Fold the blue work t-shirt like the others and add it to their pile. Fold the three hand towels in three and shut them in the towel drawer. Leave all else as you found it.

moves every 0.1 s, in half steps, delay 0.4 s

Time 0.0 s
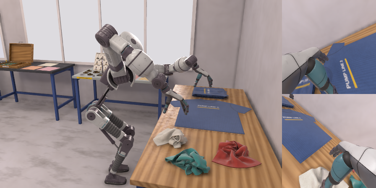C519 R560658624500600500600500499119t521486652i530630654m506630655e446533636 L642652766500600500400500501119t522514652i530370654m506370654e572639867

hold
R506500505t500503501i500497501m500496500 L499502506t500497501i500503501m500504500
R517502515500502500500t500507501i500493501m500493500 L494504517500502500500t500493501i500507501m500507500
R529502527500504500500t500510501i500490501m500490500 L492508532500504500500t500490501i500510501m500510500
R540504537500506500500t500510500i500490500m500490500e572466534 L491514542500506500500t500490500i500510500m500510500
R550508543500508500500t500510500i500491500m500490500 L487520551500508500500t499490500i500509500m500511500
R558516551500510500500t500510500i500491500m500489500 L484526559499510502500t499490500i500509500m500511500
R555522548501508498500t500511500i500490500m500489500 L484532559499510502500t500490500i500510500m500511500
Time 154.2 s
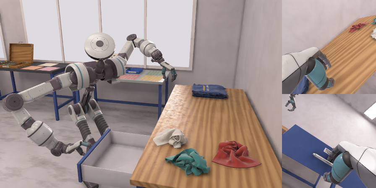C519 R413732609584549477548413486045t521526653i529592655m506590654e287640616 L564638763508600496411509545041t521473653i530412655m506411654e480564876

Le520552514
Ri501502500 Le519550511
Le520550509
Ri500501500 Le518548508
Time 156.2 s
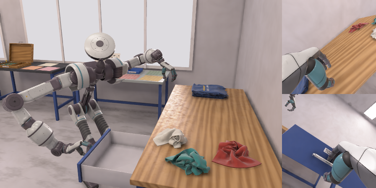C519 R413732609584549477547413486044t521526653i529590654m506590654e287640616 L564638763509600496411509545041t521473653i530412655m506411654e498615884

Le512526493
Le511526494
R495496502i500501500 L499500493t500502500i500498500m500499500e517520492
R483488508 L497500483e521508488
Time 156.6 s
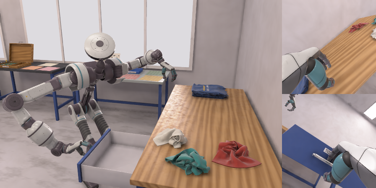C519 R413732609584549477547413486044t521526653i530590655m506590654e287640616 L564638763509600496411510545041t521473653i530412655m506411654e501622882

R471482511i500500499 L492500470
R459478512 L488500455m500499500
R457476511499500502500 L484500440
R463470509501502503500 L482502425500502500500
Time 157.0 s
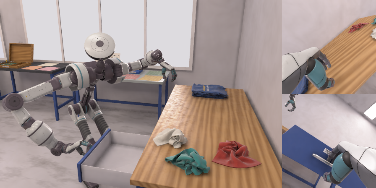C519 R412731609584549477548413486044t521526653i530590655m506590654e287639616 L564638762509600496411509545043t521474653i530411655m506411654e503626881

R472466502502508505500 L479502417500506500500
R478464494505512509500 L475504416500508500500
R482464487505514509500 L473504417500510500500
R482464478504514511500 L473506417499512502500
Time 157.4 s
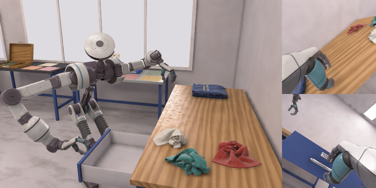C519 R403725612583551476549414486044t521526653i530590654m506590654e283629619 L560638749509600496411509545044t521474653i530410655m506410654e516622873

R482464472504514511500 L471508416499512502500
R484462468504514511500 L470510418500510500500
R485464466506516511500 L467510419500510500500
R486464465506516511500 L467510419498510499500
